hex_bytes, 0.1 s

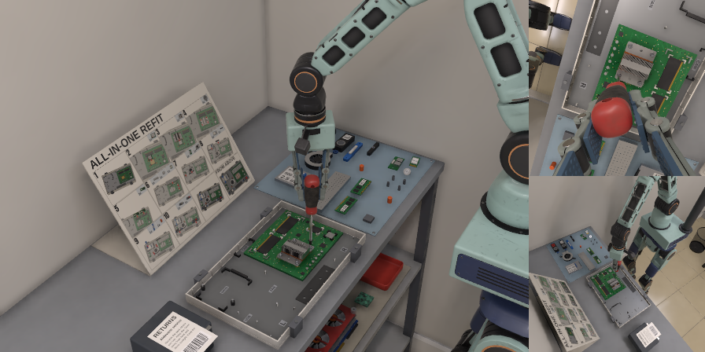R 74 885 1130, 2 100 -1, -100 2 -2, 30. Base. Camera 1077, -2 60 80, 100 3 0

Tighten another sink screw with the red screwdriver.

80180580480C7F154ED87800800800
